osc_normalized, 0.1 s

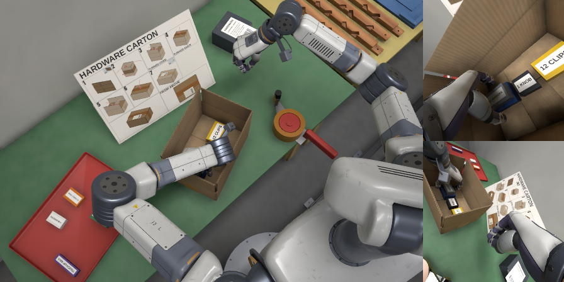R 606 -175 1038, -2 -3 -100, 42 91 -4, 0, tips 15 42 123, 22 51 126, 4 50 125, -13 51 122, -28 53 110. L 455 98 864, -19 4 -98, -82 -56 14, 78, tips 15 0 125, 24 -92 126, 7 -93 126, -10 -40 60, -21 -39 55. Base. Camera 103 247 2030, 33 -19 -93, -52 -86 0

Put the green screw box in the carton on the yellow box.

[0.000, 0.000, 0.000, 0.000, 0.000, 0.000, 1.00, 0.000, 0.000, 0.000, 0.000, 0.000, 0.000, 0.000, 0.000, 0.000, 0.000, 0.000, 0.000, 0.000, 0.000, 0.000, 0.000, 0.000, 0.000, 0.000, 0.000, 0.000, -0.67, 0.000, 0.000, 0.000, 0.000, 0.000, 0.000, 0.000, 0.000, 0.000, 0.000, 0.001, 0.011, -0.003, 0.001, 0.012, 0.000, 0.000, 0.000]
